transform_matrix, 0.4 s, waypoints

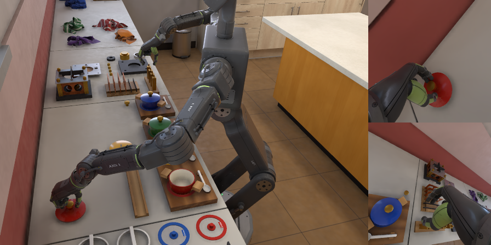R 384 -332 229, -1 0 -100, 100 0 -1, 42, tips 15 18 124, 23 75 125, 6 76 125, -10 40 66, -22 39 60. L 510 490 41, -2 0 -100, -100 -4 2, 35, tips 15 -22 124, 24 -72 126, 6 -72 125, -10 -40 66, -22 -40 58. Base. Camera 70 1233 936, 6 -83 -56, -99 -10 4
right matrix: -0.003 1.000 -0.013 0.384 1.000 0.003 0.003 -0.332 0.003 -0.013 -1.000 0.229; gripper: 0.042; thumb: 0.015 0.018 0.124; index: 0.023 0.075 0.125; middle: 0.006 0.076 0.125; ring: -0.010 0.040 0.066; little: -0.022 0.039 0.060
left matrix: 0.039 -0.999 -0.019 0.510 -0.999 -0.039 -0.001 0.490 0.001 0.019 -1.000 0.041; gripper: 0.035; thumb: 0.015 -0.022 0.124; index: 0.024 -0.072 0.126; middle: 0.006 -0.072 0.125; ring: -0.010 -0.040 0.066; little: -0.022 -0.040 0.058
base: 0.000 0.000 0.000

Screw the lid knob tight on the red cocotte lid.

right matrix: -0.003 1.000 -0.013 0.384 1.000 0.003 0.004 -0.332 0.005 -0.013 -1.000 0.229; index: 0.024 0.076 0.125; little: -0.021 0.039 0.060
left matrix: 0.560 -0.828 -0.011 0.511 -0.828 -0.560 -0.008 0.491 0.001 0.014 -1.000 0.042; gripper: 0.034; index: 0.024 -0.071 0.126; ring: -0.010 -0.040 0.065; little: -0.021 -0.039 0.060
